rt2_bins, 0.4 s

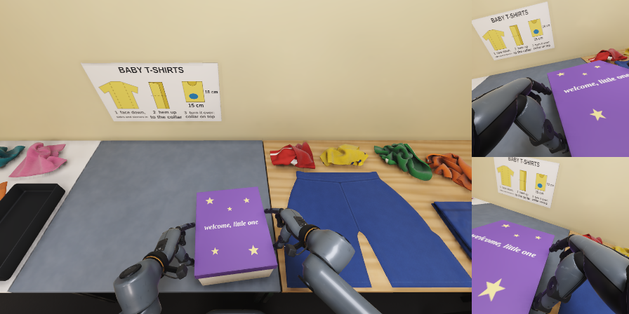R 390 -120 149, 6 42 -90, 99 5 9, 67, tips 17 -9 122, 29 105 124, 6 44 75, -13 41 67. L 343 143 137, 17 -41 -90, -97 -24 -8, 66, tips 17 8 122, 29 -105 124, 6 -43 75, -13 -40 67. Base. Head 0 49. Camera 128 0 798, 66 0 -75, 0 -100 0

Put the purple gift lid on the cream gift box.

0 128 128 124 128 128 128 77 128 128 128 128 128 128 128 128 128 128 128 128 128 128 123 128 128 128 79 128 128 128 128 128 128 128 128 128 128 128 128 128 128 128 128 128
